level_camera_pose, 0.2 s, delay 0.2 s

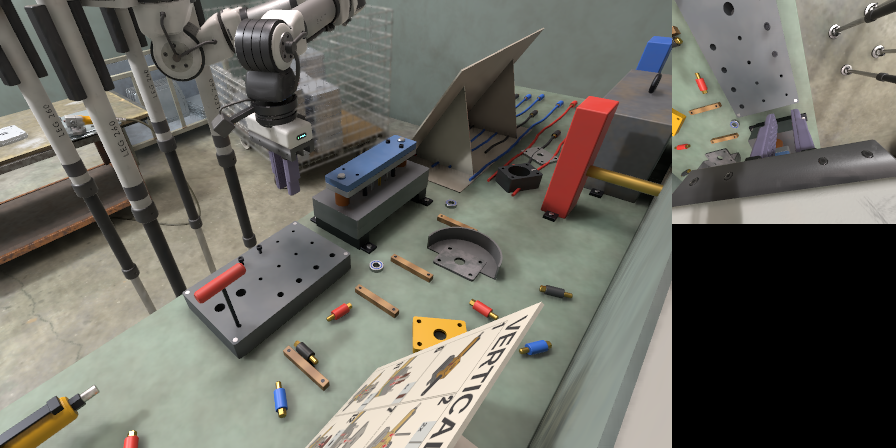R -102 347 556, 1 100 1, -70 0 71, 21. Base. Camera 1343, -3 62 78, 100 5 0
R475587389501600501430500571021 B500500500

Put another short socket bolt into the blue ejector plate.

R461597377501600501424500565021
